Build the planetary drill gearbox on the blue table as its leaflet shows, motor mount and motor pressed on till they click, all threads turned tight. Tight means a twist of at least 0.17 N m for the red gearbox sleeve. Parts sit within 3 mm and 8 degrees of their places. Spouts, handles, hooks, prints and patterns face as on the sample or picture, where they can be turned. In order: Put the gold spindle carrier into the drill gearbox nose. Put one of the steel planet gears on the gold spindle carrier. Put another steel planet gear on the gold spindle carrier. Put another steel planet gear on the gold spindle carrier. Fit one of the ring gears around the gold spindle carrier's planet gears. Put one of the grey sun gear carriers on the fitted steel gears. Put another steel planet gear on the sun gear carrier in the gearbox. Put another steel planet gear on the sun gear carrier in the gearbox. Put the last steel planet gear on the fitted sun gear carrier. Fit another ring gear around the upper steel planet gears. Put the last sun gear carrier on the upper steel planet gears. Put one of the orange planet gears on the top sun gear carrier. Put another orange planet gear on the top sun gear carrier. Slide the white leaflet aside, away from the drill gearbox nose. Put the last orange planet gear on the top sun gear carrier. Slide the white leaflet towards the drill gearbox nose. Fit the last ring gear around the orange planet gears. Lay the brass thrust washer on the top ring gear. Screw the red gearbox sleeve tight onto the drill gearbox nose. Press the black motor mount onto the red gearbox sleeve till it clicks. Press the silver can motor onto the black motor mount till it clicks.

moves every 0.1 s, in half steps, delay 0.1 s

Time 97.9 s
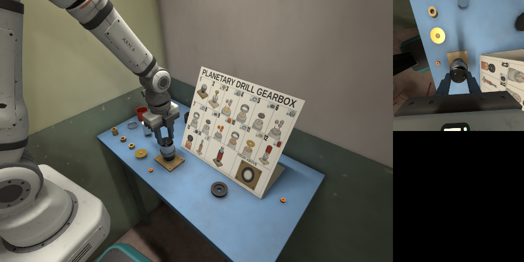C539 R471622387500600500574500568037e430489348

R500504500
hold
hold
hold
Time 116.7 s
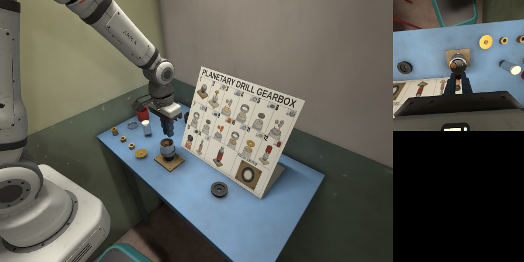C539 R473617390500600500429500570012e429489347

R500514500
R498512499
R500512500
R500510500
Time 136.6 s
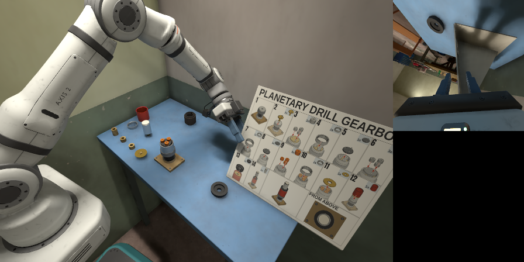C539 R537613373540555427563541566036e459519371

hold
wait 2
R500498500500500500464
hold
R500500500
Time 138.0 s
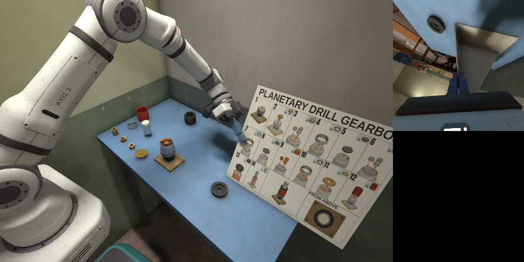C539 R537613373540555427563542566002e459519371

R476498525
R467498532
R457498540
R452498546
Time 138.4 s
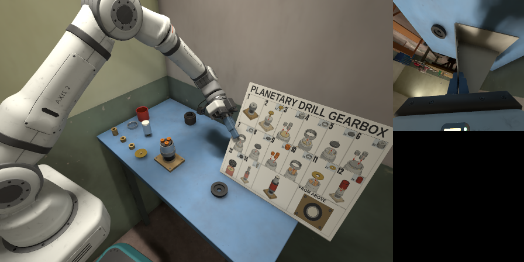C539 R530613379540555427563542566002e457519373

R450498549
R450498549
R449498551
R449498551
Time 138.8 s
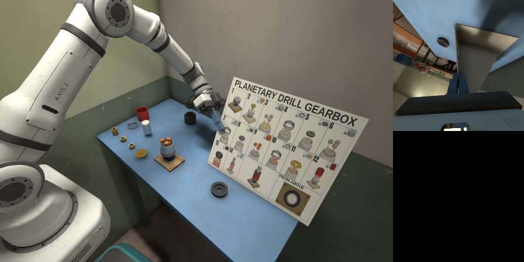C539 R521613388540556427563542566002e451519378

R447498550
R448498548
R450498549
R452498548
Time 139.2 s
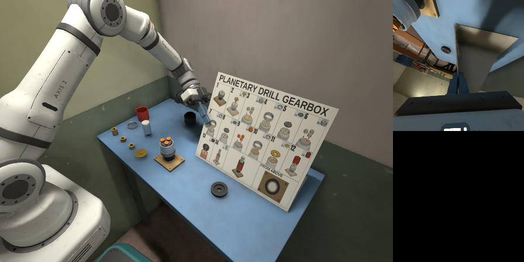C539 R509613400540556427562542566002e445519384

R454498545
R460498536
R467498532
R473498526
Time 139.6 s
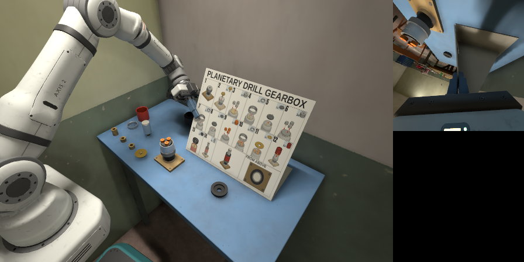C539 R500613409540556428562541566002e440521389

R480498518
R487498511
R495498504
R500498500498500496534
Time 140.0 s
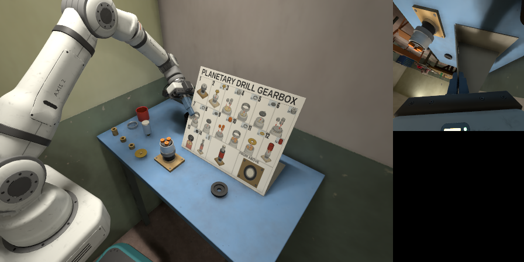C539 R496613413540556428562541566002e437522391

hold
hold
hold
hold
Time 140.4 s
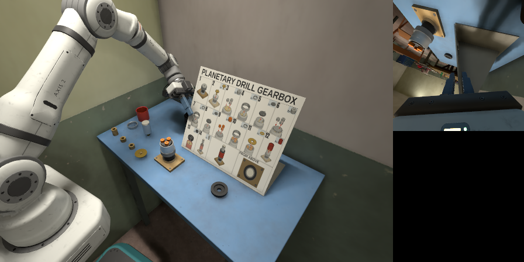C539 R496613413540555427563541566021e437522391

hold
hold
hold
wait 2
R490500508
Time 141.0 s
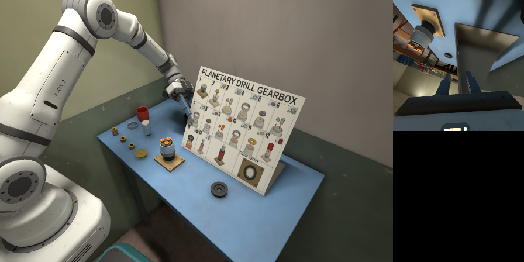C539 R496613413541555427563541566036e437523391

R480500518
R471500525
R468500530502498501500
R465500531504488505500
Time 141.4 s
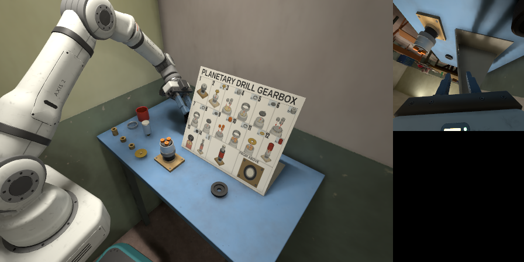C539 R491613417541555427563541566036e435524393

R465502531507474509500
R463502527510462511500
R461506526511452513523
R460506525510448515500
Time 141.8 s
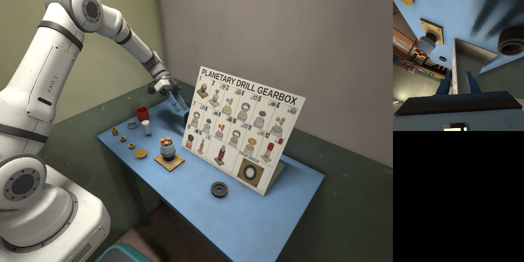C539 R485614423549560437548541577036e429519393

R458508524510448518500
R458508524509450520500
R456508523507450520500
R456508523505450519500
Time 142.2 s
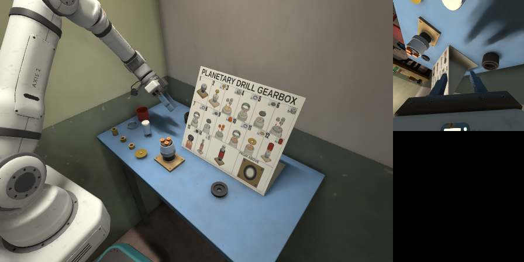C539 R475616429561572466506538592059e420509386

R454510522504450521500
R453510521504452521500
R451510520502452520500
R451510520499452521500
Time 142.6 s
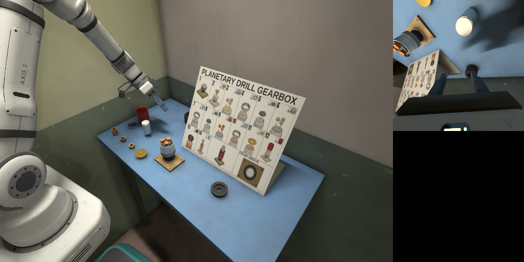C539 R466618434557581490467534588059e415502379

R452510518498452522500
R450510517498452522500
R450510517497452521500
R450510514495452520500
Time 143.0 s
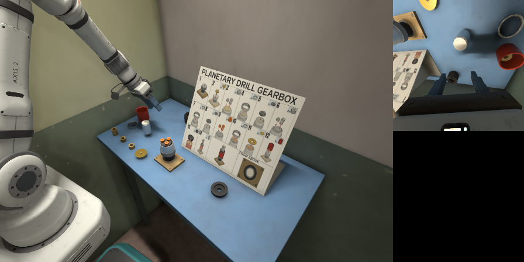C539 R455620437544589508434527570059e413498374

R450512514493454519500
R451512512491454518500
R449512511489454519500
R450512510487454518500
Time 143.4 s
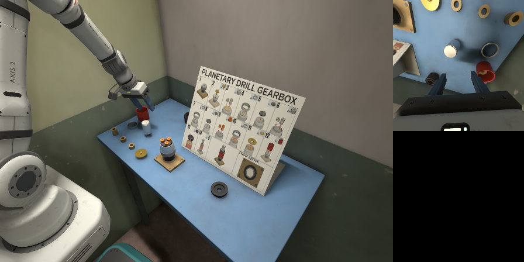C539 R446622440529594514413520546059e413497372

R451512508488454516500
R451514508486454515500
R452514506484454516500
R455518506482454515500
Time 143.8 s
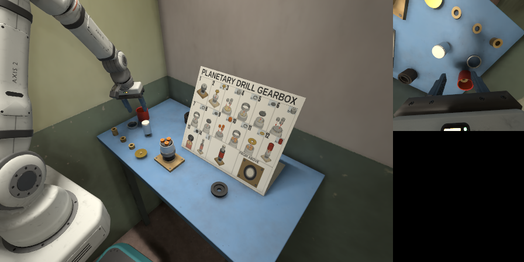C539 R434625442511599511401510509059e412498374

R457524505483456513500
R465530504486464508500
R475538503490476505500
R485542502493488503500
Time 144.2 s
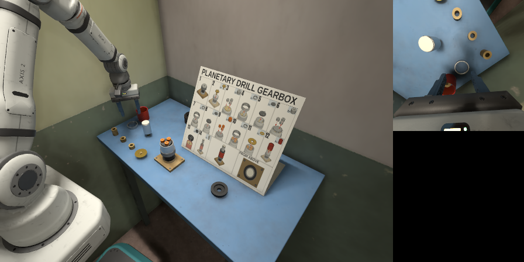C539 R425631444501600502402501480059e412502380

R491542504
R493536503500498500500
R496526502
R499512502
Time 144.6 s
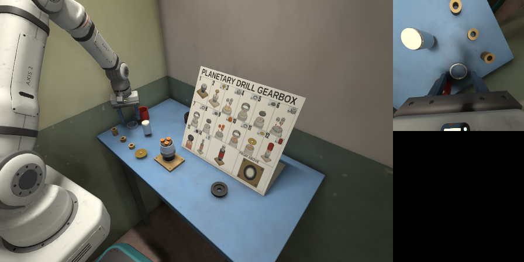C539 R423639444500600500403500476059e412508386

hold
hold
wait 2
R501506498
R499514497
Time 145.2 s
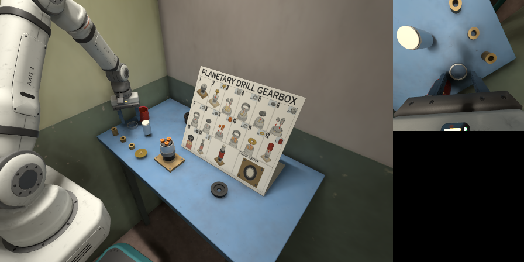C539 R423640444500600500403500476059e412509387

R499524497
R501526498
R501522498
R500514500
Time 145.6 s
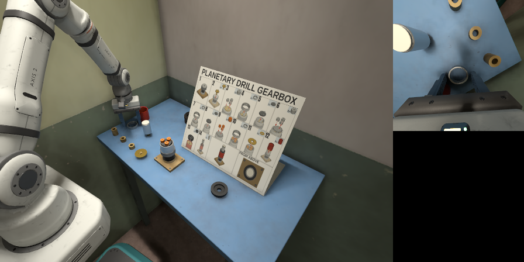C539 R424644444500600500403500476059e413511390

R500506500
hold
R500500500500500500485
hold
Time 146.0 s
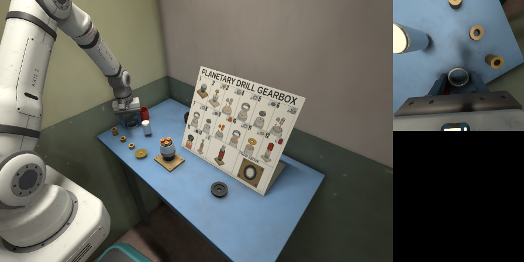C539 R424646444500600500403500476059e413512391

hold
hold
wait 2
R500496500500500500496
R500486500
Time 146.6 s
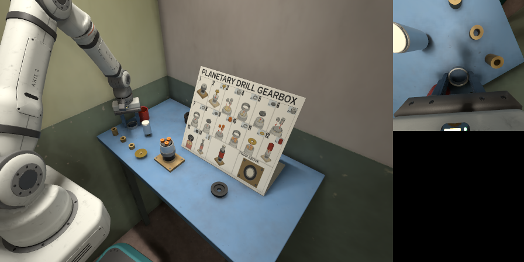C539 R424647444500600500403500476048e413512391

R501472498
R505446491
R512424484500498500500
R529416466500496500500
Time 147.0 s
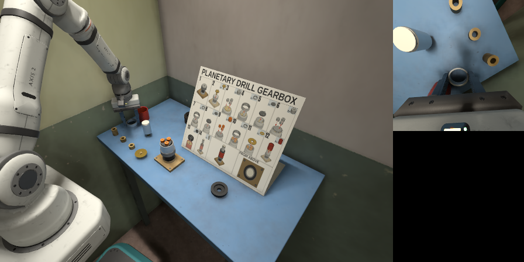C539 R424641444500600500403500476048e412508387

R545426448500494500500
R559446433500494500500
R565464422500494500500
R570476418498494499500
